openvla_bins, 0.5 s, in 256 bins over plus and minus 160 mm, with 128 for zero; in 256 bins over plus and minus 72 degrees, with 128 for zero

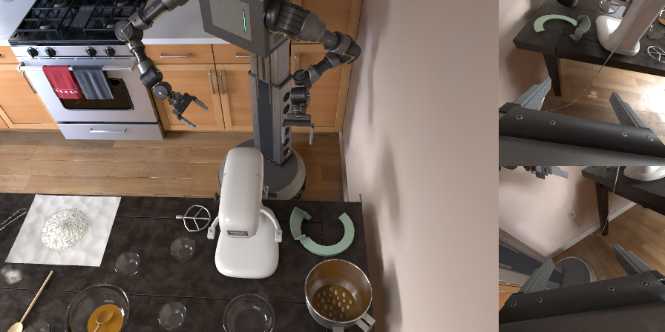R -239 -234 2023, 80 57 19, -44 77 -46, 110. L 212 -109 1889, -7 100 -4, -99 -6 14, 110. Base. Camera 1547, -6 -62 -78

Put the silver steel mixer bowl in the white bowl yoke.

128 128 128 128 128 128 255 128 128 128 128 128 128 255 121 129 103
